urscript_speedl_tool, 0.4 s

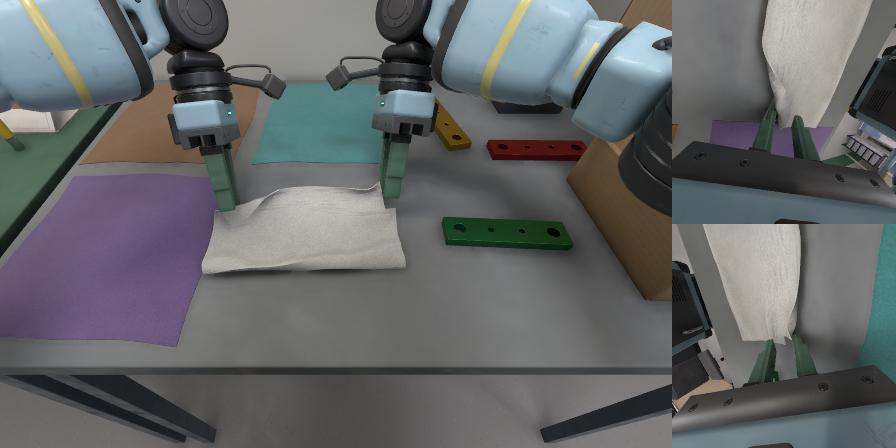R 74 316 335, -9 85 -51, -10 51 86, 24. L -144 315 310, 11 86 -50, 11 -51 -85, 24. Base. Head 0 50. Camera 346, 0 77 64, 100 0 0

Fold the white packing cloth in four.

speedl(in_tool([-0.002, -0.016, -0.079, -0.40, 0.01, 0.25]), a=5) # right
rq_move(175) # right
speedl(in_tool([0.035, -0.018, -0.087, 0.33, 0.01, 0.29]), a=5) # left
rq_move(178) # left
set_base([0.000, 0.000, 0.000])
set_head([0.00, 0.00])
